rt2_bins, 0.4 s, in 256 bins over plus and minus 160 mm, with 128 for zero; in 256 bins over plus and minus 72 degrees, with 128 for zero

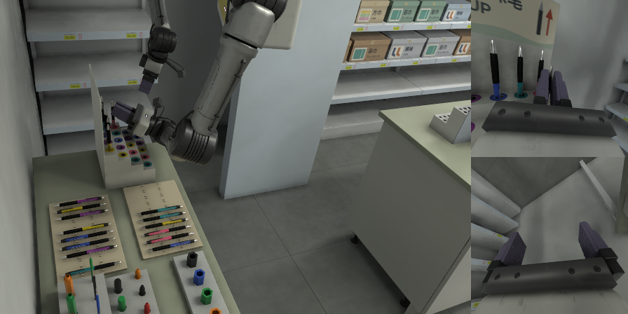R 303 -220 143, 31 -4 -95, 13 99 0, 94. L 385 17 169, 90 -11 43, -12 -99 0, 8. Base. Camera 249 1186 871, -17 -79 -59, -98 12 12

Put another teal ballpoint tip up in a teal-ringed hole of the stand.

0 128 128 128 128 128 128 0 122 129 128 128 129 128 192 128 128 128
